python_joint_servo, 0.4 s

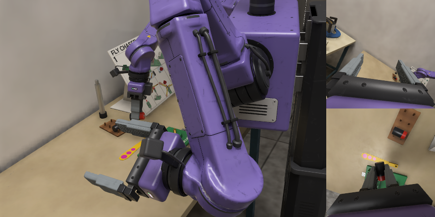R joints 106 25 64 110 73 68 56, 442 -12 120, 12 14 -98, 16 -98 -12, 25. L joints 158 19 -93 137 143 -148 106, 251 484 349, 97 -22 -7, -17 -89 43, 94. Torso joints 730. Base. Camera -2 872 670, 32 -82 -48, -94 -32 -8
right.servo_j([1.857, 0.433, 1.114, 1.929, 1.268, 1.189, 0.977])
right.gripper.move(0.025)
left.servo_j([2.764, 0.324, -1.614, 2.398, 2.499, -2.583, 1.847])
left.gripper.move(0.094)
torso.move(0.730)
base.move(0.000, 0.000, 0.000)

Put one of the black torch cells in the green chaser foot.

right.servo_j([1.852, 0.360, 1.094, 2.052, 1.242, 1.082, 0.563])
right.gripper.move(0.000)
